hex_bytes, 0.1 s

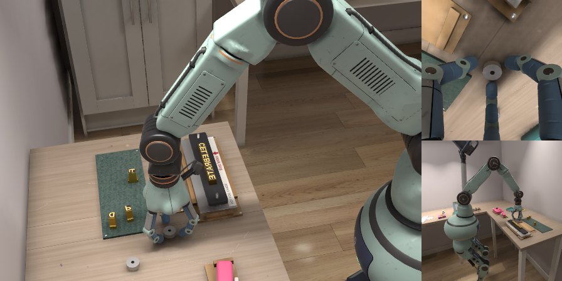R -90 903 763, 1 100 0, 31 -1 -95, 41, tips 0 -29 146, 25 14 147, -25 14 147. Base. Camera 922, 0 65 76, 100 0 0

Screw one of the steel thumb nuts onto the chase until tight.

800800800800800800CBE80088D8017867B68088877B6808800800800
